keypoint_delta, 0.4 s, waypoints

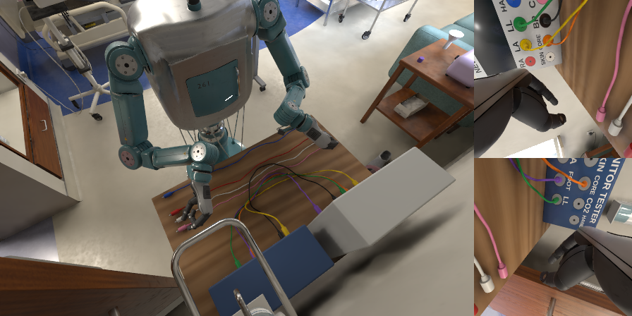R -174 686 173, -66 56 -50, 59 -3 -81, 10, tips 15 29 124, 15 65 126, 6 43 74. L 335 690 479, 74 57 36, -45 3 89, 10, tips 15 -29 124, 16 -65 125, 6 -43 74. Base. Camera 1582, -3 86 51, 100 3 0

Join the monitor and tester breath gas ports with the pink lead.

R489550506489501521491503511t500500500i500500500m500500500 L499548512492500511491502521t500500500i500500500m500500499 B500500500
